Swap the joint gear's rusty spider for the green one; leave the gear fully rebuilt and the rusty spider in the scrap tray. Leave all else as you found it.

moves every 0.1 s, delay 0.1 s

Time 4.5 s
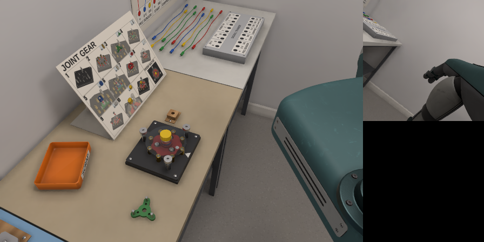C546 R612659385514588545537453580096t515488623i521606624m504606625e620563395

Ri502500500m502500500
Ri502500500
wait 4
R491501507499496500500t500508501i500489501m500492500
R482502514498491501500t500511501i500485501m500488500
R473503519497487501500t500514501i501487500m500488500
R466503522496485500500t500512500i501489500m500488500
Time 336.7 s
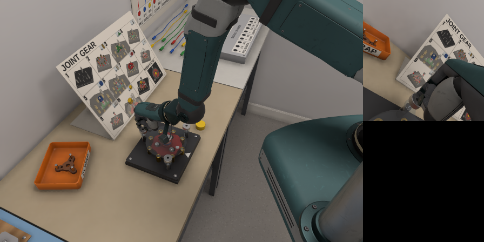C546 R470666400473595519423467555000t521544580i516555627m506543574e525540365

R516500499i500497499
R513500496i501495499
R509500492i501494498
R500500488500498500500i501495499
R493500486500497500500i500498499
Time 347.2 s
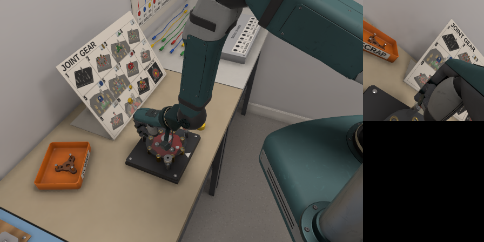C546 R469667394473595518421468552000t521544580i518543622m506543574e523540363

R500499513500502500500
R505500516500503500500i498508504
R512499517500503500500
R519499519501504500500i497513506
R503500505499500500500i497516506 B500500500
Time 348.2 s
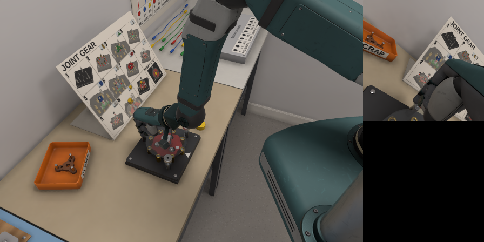C546 R469667394474595517422469554000t521543580i519540621m506543574e524540363

R500500507i496521505
R502500505i496521505
R507500499501499501500i496522505
R512500496502499501500i496522505
R516499501502501501500i496522504
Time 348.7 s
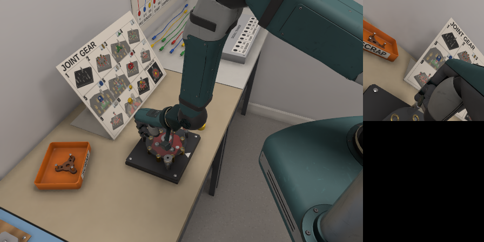C546 R471667393473595517421468553000t521544580i517547624m506543574e523540363

R517499511501503500500i496520503
R511499524500505500500
R503500527500505500500i497517502
R492500510500501501500i497516502
R490500488500497500500i499503500
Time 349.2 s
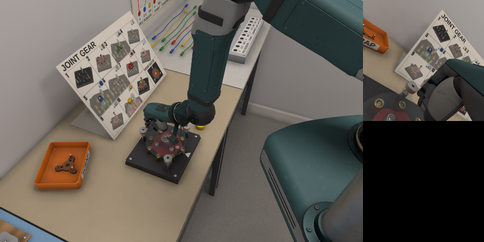C546 R476667400474595520425467557000t521544580i515561628m506543574e526540367

R499499482i501493499
R508500489i502487498
R510503506500502499500i503481497
R505505517499503499500i503481496
R497506506499501499500i502484496
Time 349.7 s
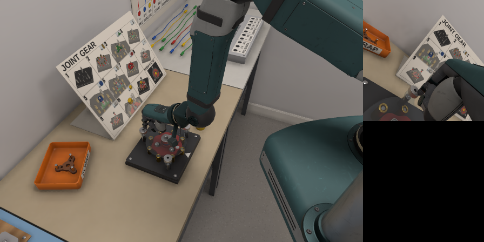C546 R475665398472594521424466555000t521544580i516558627m506543574e525539365

R495508491499497498500i501488496
R500505484i502489496
R504505486i502488496
R503505502499502499500i503483494
R499504511499503499500i503484494
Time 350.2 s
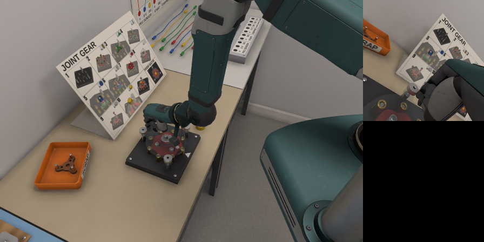C546 R477666397473594520423467555000t521544580i517547624m506543574e526539366

R494501504500500500500i500501500
R493499489500497500500i499503501
R499499483500497500500i499504502
R505499492i499506503
R507501512500503500500
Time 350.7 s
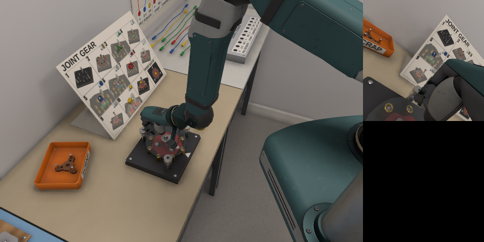C546 R475667395473594519423467554000t521544580i518544623m506543574e525540365

R504500521500504500500i499503501
R495500506500500500500
R490500486500497500500
R498500481500497500500
R502500490
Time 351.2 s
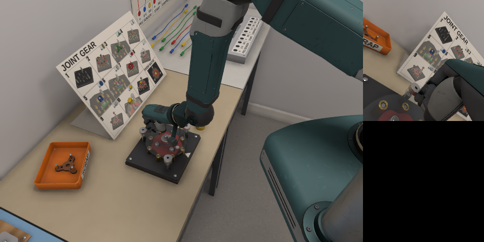C546 R475667397474595519423468555000t521544580i518543623m506543574e525540366

R504500511500502500500i499505502
R504500521500504500500
R496499507500501500500
R491500488500497500500i500501500
R497500482
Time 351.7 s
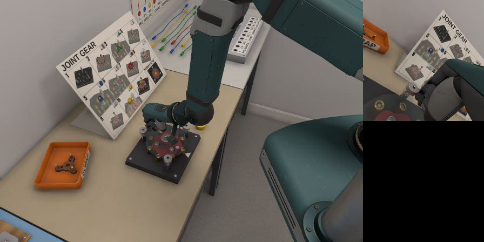C546 R475667399474595519424468556000t521544580i518546624m506543574e526540366

R502500490i500502501
R508500511500503500500i500503501
R510500525500505500500
R506500519500504500500i499502501
R502500506
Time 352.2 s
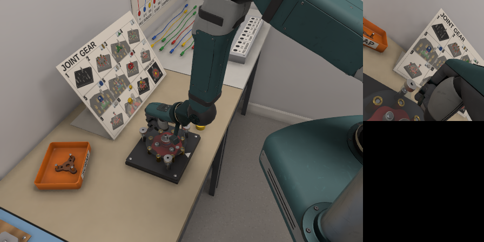C546 R478667401474594520425467558000t521544580i518547624m506543574e526540367

hold
hold
hold
R499499498500499500500
R496499493
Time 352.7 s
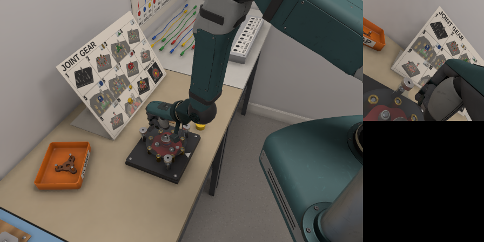C546 R478667402474594520426467558000t521544580i517547624m506543574e527540368

R491499485500497500500
R488499479500495500500
R496500481500496500500
R503500488i500502501
R506501507500502500500i500502501
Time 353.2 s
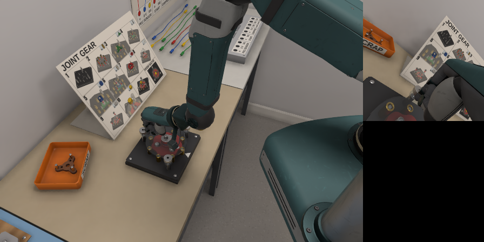C546 R475667394473595519422467554000t521544580i517546624m506543574e525539364

R504500522500504500500
R497500510499501500500
R491500489500497500500
R496499482
R502499488i499503501
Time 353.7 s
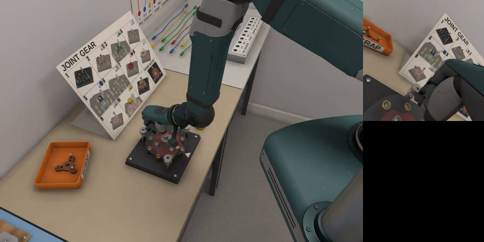C546 R475667395473594519423467554000t521544580i518545624m506543574e525539365

R507501508500502500500i499502501
R505500522500504500500
R497500510499501500500i500501500
R491500489500497500500
R496500482
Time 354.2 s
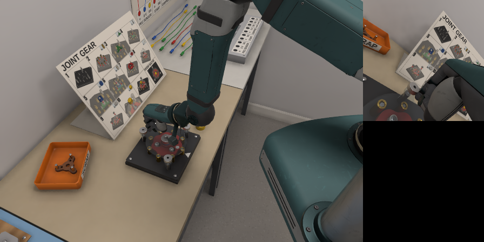C546 R476667398474595519424468556000t521544580i518546624m506543574e526539366

R502500488
R506500507500502500500i499504502
R505500522500504500500i500500501
R497500510499501500500
R491500489500497500500
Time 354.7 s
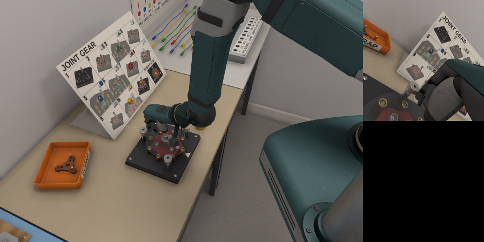C546 R477667399474594520424467557000t521544580i517549625m506543574e526540366

R496499481
R503500488i500502501
R507501508500502500500i500502501
R505500522500504500500
R496500510499501500500
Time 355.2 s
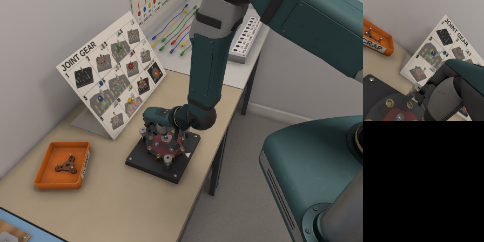C546 R477667396473594520424467555000t521544580i518547624m506543574e525539365

R491500489500497500500
R496500482
R503500488i499503501
R509500508500502499500i499502501
R510499524500505500500
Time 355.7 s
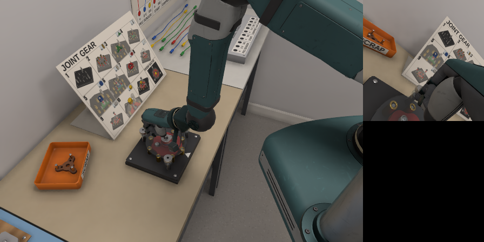C546 R476667394473594519423467554000t521544580i517547624m506543574e524539364

R506500521499504500500i500501500
R502500508500502500500
R501500501
Ri500499500
R501500501i500498500
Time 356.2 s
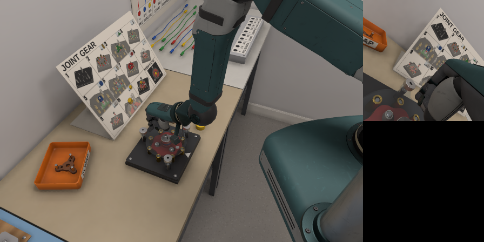C546 R478667400474594520425467558000t521544580i517548624m506543574e527540367

R498500500i500499500
R495500497500499500500i500501500
R491500488500497500500
R489500481500495500500
R496500481
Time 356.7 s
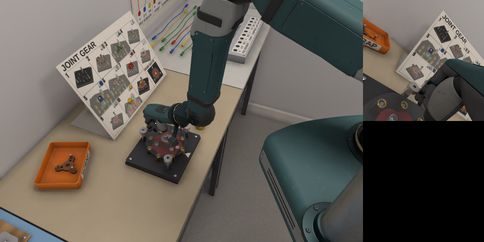C546 R476667397474595519424467556000t521544580i518545624m506543574e526540366

R503500488i499504502
R507500507500502500500i500502501
R505499522500504500500i500502501
R497500510500501500500
R491500490500497500500
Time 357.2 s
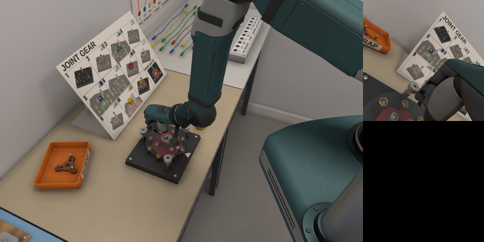C546 R477667399474594520424467556000t521544580i518548625m506543574e526540366

R496500482
R503499488i499503501
R507500507500502500500
R505500522500504500500
R496501510500501500500
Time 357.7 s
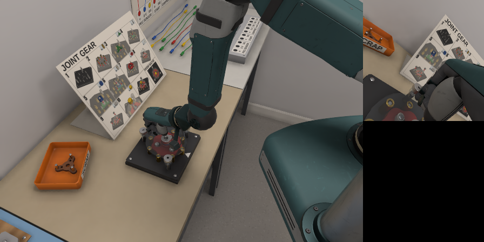C546 R477667396474594519424467555000t521544580i517548624m506543574e525539365

R490500490500497500500
R496500482
R503500487
R507500507500502500500
R505499522500504500500
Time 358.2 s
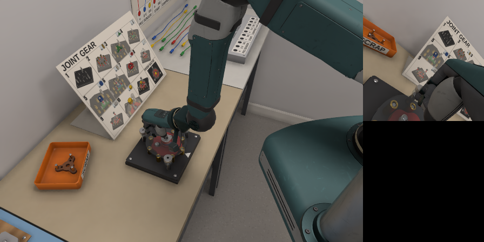C546 R476667393473594519423467554000t521544580i517548624m506543574e524539364

R497500510500501500500
R491500489500497500500
R496500482
R502498485500498500500
R508493491
